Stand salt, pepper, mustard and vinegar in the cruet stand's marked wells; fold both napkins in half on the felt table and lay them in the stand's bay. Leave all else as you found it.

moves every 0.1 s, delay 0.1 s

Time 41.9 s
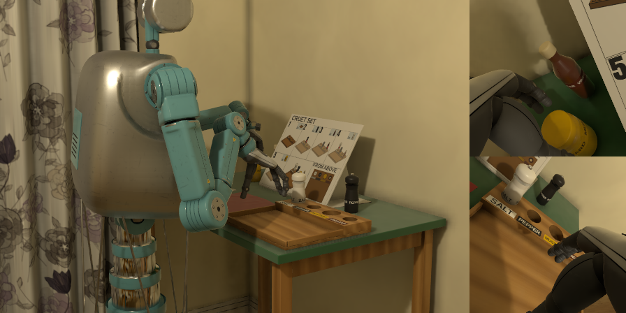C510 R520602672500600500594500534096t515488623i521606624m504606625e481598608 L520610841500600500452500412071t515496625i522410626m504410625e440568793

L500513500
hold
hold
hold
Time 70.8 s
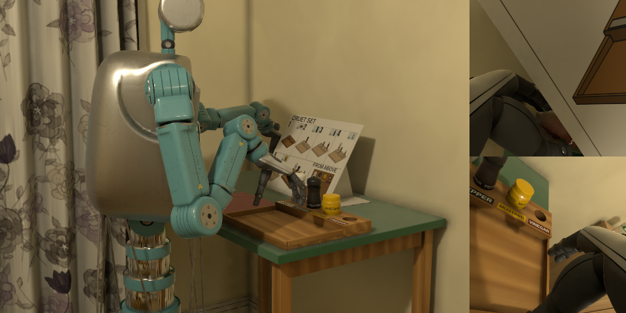C510 R529602648500600500599500513096t515488623i521606624m504606625e477598594 L543609849500600500438500421041t515482625i521426626m504426625e467562791

Lt500496500i500501500m500504500
Lt500494498i500507498m500503499
Lt502480494i499517495m500508497
Lt503468488i499524492m501512495
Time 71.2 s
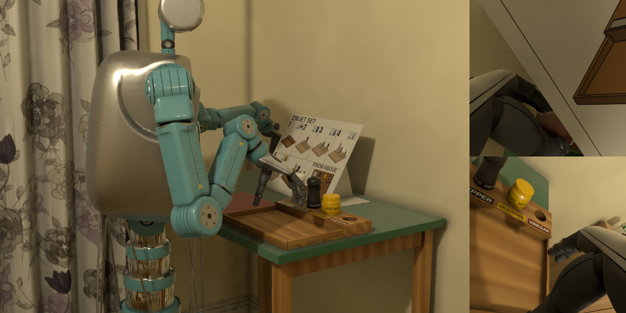C510 R529602648500600500599500513096t515488623i521606624m504606625e477598594 L543609849500600500438500421034t515479625i521430625m504430625e467562791

Lt503469489i499521493m501510496
Lt503468489i499523493m501512496
Lt503469490
Lt503470490i499522493m500511496
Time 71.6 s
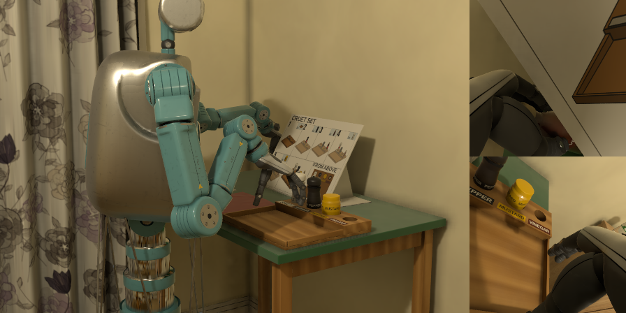C510 R529601648500600500599500513096t515488623i521606624m504606625e477598594 L543610849500600500438500421032t515477624i521431625m504431625e466562791

Lt502473491i499519494m500510497
Lt502477494i500516496m500508498
L500492500
L499477500
L498461499m501508497
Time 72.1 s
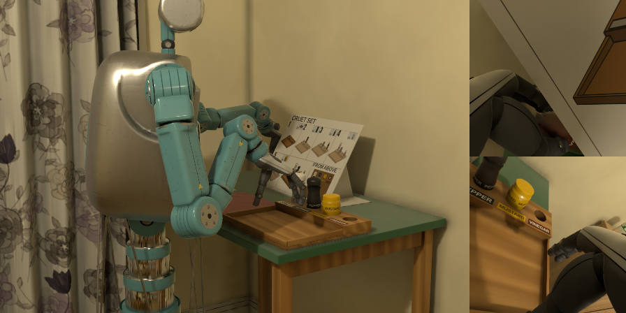C510 R529602648500600500599500513096t515488623i521606624m504606625e477598594 L543609849500600500438500421032t515478624i522431626m503431625e466561791

L495450496500501500500
L493444495
L491444494500502500500
L490444492500502500500
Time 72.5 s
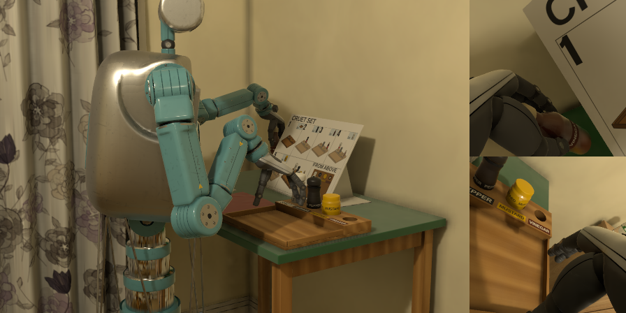C510 R529601648500600500599500513096t515488623i521606624m504606625e477598594 L541589848500600500438500422032t515478624i522431626m504431625e463555795

L489445488500502501500
L492448481500502500500
L495453471499502500500
L499462462499505500500
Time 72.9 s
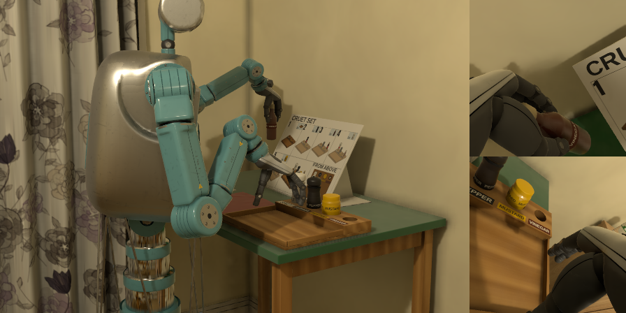C510 R529601648500600500599500513096t515488623i521606624m504606625e477598594 L537566843500600501435501424032t515478624i522431626m504431625e460548799

L502471454500510500500
L505481448500513501500e501498500
L508488445499512501500e505501499
L510492444499511500500e509502498
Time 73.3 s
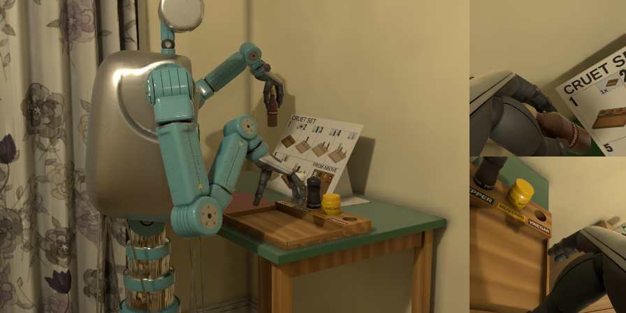C510 R529601648500600500599500513096t515488623i521606624m504606625e477597594 L537553824500600501426501432032t515478624i522431626m504431625e460545800

L510493444499510500500e508496500
L509492444499509500500e508489501
L509492444499509500500e513488500
L510492443499510500500e517488499
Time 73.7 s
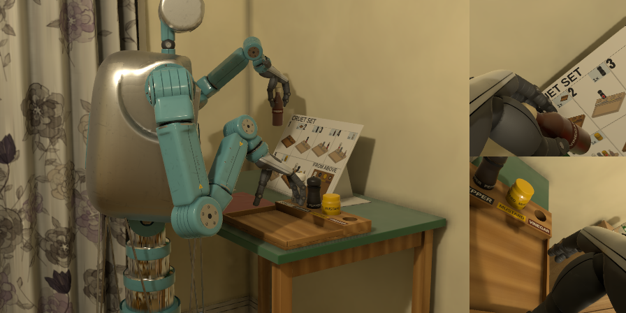C510 R529601648500600500599500513096t515488623i521606624m504606625e477598594 L541549801500600501417500444032t515478624i522431626m504431625e463543800

L510493443499510500500e520488498
L510493443499510500500e523487496
L510492444499510500500e526486494
L509492444499510500500t503476493i498516495e529485491
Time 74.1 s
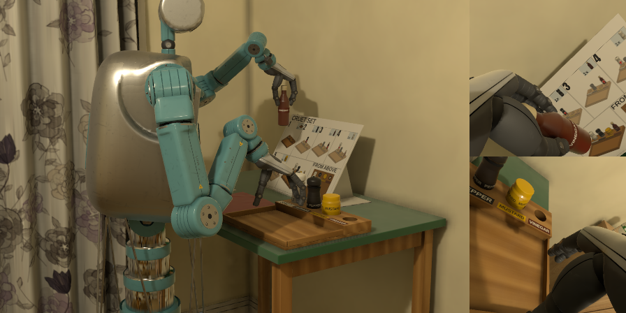C510 R529602648500600500599500513096t515488623i521606624m504606625e478598594 L544546777500600501410500456032t515478624i522431626m504431625e471538798

L509492444499509500500e529483490
L509492444499509500500e531480487
L509491444499510500500e531478485
L509492444499510500500e530476483
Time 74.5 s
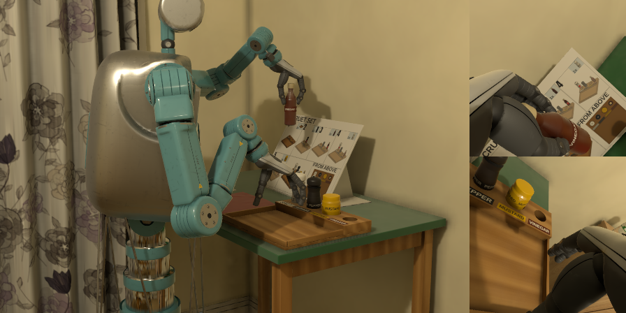C510 R529601648500600500599500513096t515488623i521606624m504606625e477597594 L548543753500600501405500469032t515478624i521431626m504431625e484531794

L509492445499509500500e530475479
L510494445500510500500e530478476
L511497445500511500500e530485473
L513503446499512500500e530493469
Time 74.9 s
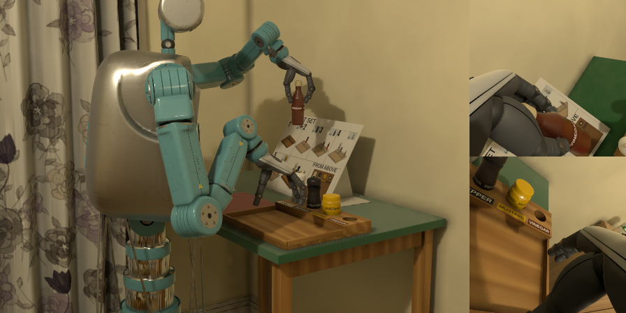C510 R529601648500600500599500513096t515488623i521606624m504606625e477597594 L551540729499600501401499483032t516478624i521431626m504431625e497521785

L515509447499511500500
L517516450499510499500
L518523453500508499500
L519530457500506500500
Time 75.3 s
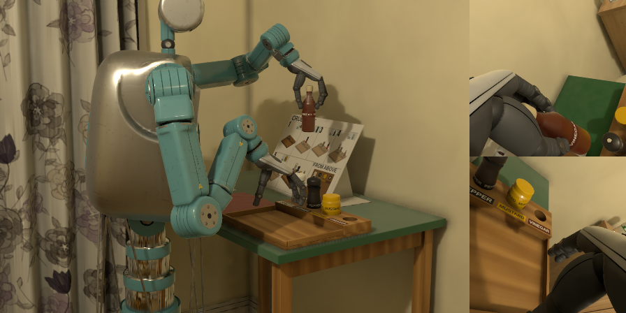C510 R529602648500600500599500513096t515488623i521606624m504606625e477597594 L558544706499600500400499499032t516478624i521431626m504431625e509520771

L521535462499506500500
L522539467499506500500
L522542471500506499500e509520478
L522543472500506499500e508519477
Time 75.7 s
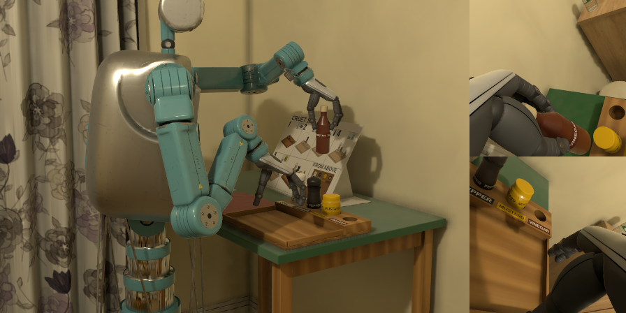C510 R529602648500600500599500513096t515488623i521606624m504606625e477597594 L566558689499600500400499508032t516478624i521431626m504431625e516527758

L523543472499506499500e507520476
L523544473499506500500e505521474
L522543474500506500500e504520472
L518540478500505499500e502519476
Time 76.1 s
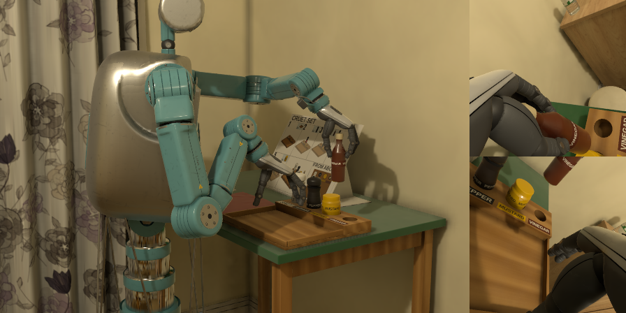C510 R529601648500600500599500513096t515488623i521606624m504606625e477598594 L575577677499600500401499517032t516478624i521431626m504431625e520536747

L513538485499503499500e500519482
L508533492499502499500
L504529497
L501521499
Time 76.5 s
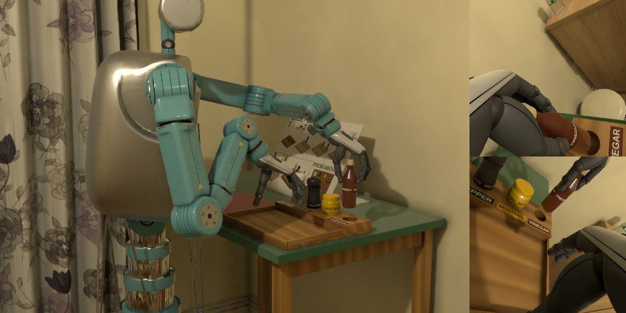C510 R529601648500600500599500513096t515488623i521606624m504606625e477598594 L581593669499600500403499522032t516478624i521431626m504431625e520543738

hold
L500501500
hold
hold
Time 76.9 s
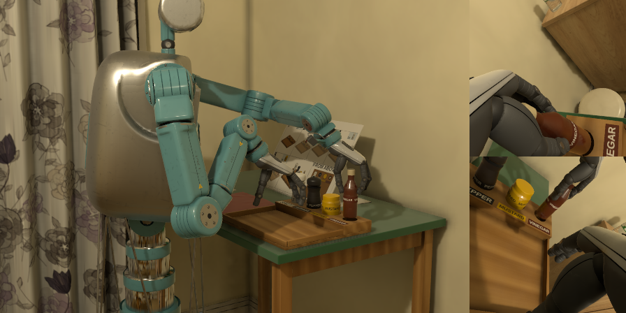C510 R529601648500600500599500513096t515488623i521606624m504606625e477598594 L581599669500600500403500523032t516478624i521431626m504431625e519546737

L500501501
L500503500
L500504500
L500505500
L500506500
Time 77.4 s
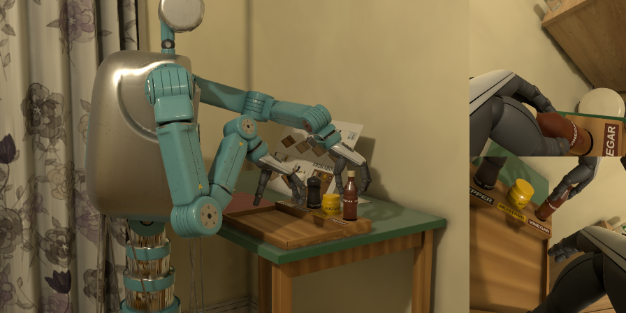C510 R529602648500600500599500513096t515488623i521606624m504606625e477598594 L582600669500600500403500523032t516478624i521431626m504431625e519547737

L500506500
L500505500t501476493
L500505500
L500505500
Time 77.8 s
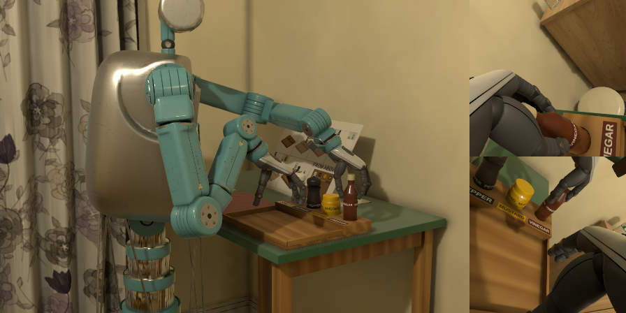C510 R529602648500600500599500513096t515488623i521606624m504606625e477598594 L582602669500600500403500522032t516478624i521431626m504431625e518548737

L500505500
L500505500
L500505500
L500505500
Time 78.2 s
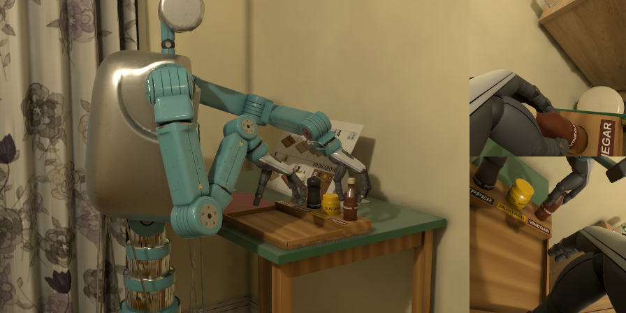C510 R529602648500600500599500513096t515488623i521606624m504606625e477598594 L582605669500600500403500523032t515478624i521431625m504431625e518550736

L500505500
L500504500
hold
hold
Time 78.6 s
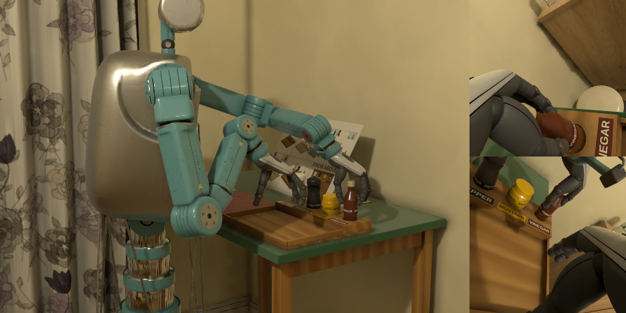C510 R529601648500600500599500513096t515488623i521606624m504606625e477598594 L582607669500600500403500522032t515478624i521431625m504431625e518551736

L500502500t501488498i500508498m500504499
Lt501500500i500500501m500500501
Lt500501500i500499500m500499500
Lt500501500i500498500m500498500
Lt500501500m500498500
Lt500502500i500497500m500497500
Lt500508500i500491500m500491500
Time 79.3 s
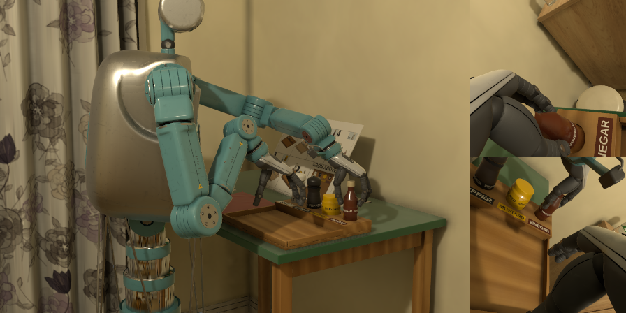C510 R529602648500600500599500513096t515488623i521606624m504606625e477598594 L582607669500600500403500523037t515481624i521429626m504429625e518551736

Lt500509500i500489500m500489500
Lt500506500
hold
Lt501500500
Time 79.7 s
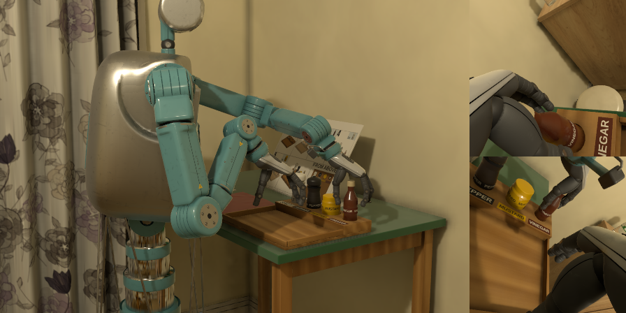C510 R529601648500600500599500513096t515488623i521606624m504606625e477598594 L582607669500600500403500523055t515489624i521419626m504419626e518551736

hold
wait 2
L500487500t500499500m500501500
L500473500t500493500i500504500m500503500e505484504
L500459500t500498500i500502500e507476505
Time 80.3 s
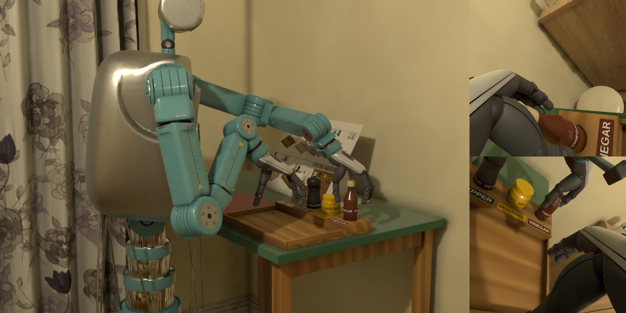C510 R529602648500600500599500513096t515488623i521606624m504606625e477598594 L582604669500600500403500523056t515489624i521418626m504418626e518550736

L499452502t500496500i500502500
L496453512500499500500t500487498i500508499m500506499
L492462525500497501500t500497500i500503500m500502500
L489476539500496501500t500503500i500499500
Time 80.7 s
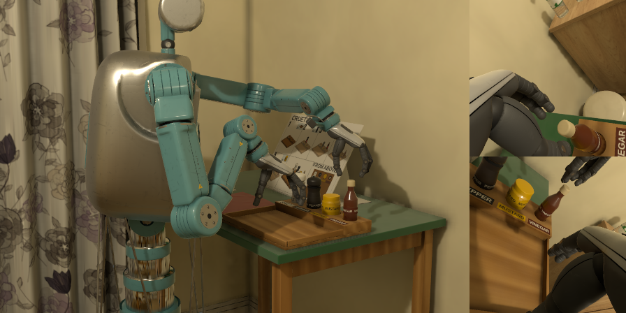C510 R529602648500600500599500513096t515488623i521606624m504606625e477598594 L581585672500600500402500521040t515479624i521424625m504423625e520540740

L486488548500496500500i500497500m500498500
L484494552500495500500e483496546
L483495552500495500500e480495545
L481498551501495501500e477497543
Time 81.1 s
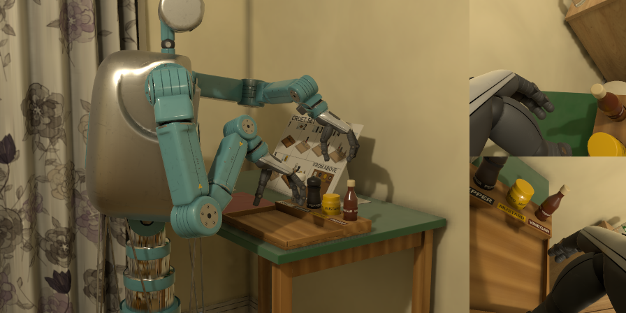C510 R529601648500600500599500513096t515488623i521606624m504606625e477597594 L575579693500600500401500515048t515485624i521422625m504422625e515538758

L479502550501495501500e473500541
L476505549500495501500
L473508547500494500500
L470513544500494500500
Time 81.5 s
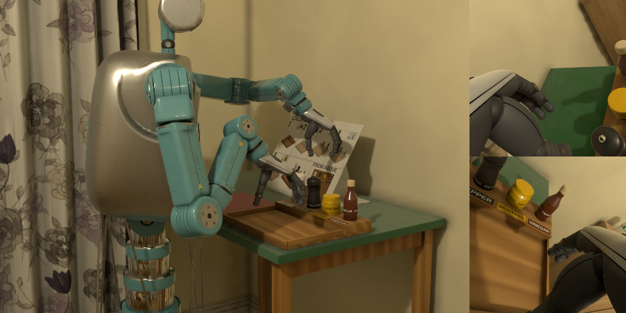C510 R529601648500600500599500513096t515488623i521606624m504606625e477598594 L565580714500600500400500507048t515485624i521422625m504422625e504538777

L469517541500495501500
L467520538500496501500
L466522535500496501500
L465524534501495500500e457497523
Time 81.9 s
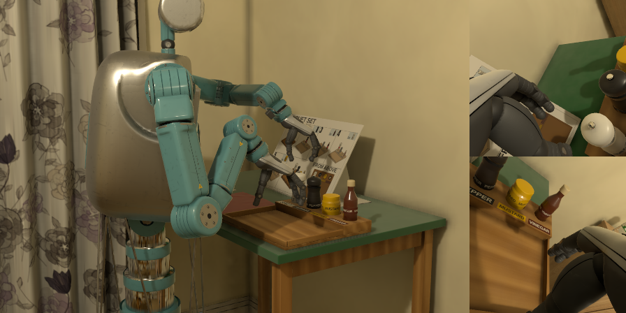C510 R529602648500600500599500513096t515488623i521606624m504606625e477598594 L552588732500600500400500500048t515485624i521422625m504422625e487540791

L465524533501495500500
L467523531500496500500
L470521528500496501500
L477516521500497501500
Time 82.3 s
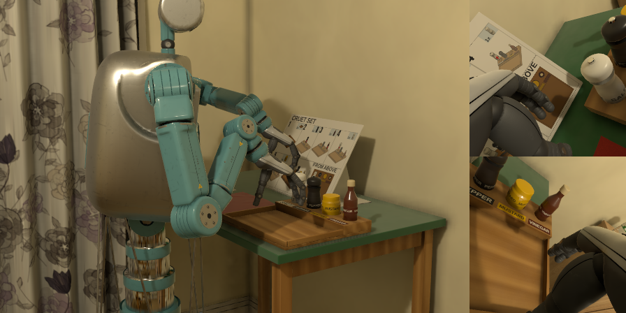C510 R529601648500600500599500513096t515488623i521606624m504606625e477597594 L537598745500600500400500493048t515485624i521422625m504422625e468538799

L486510514
L494505507500499500500
hold
L500500500
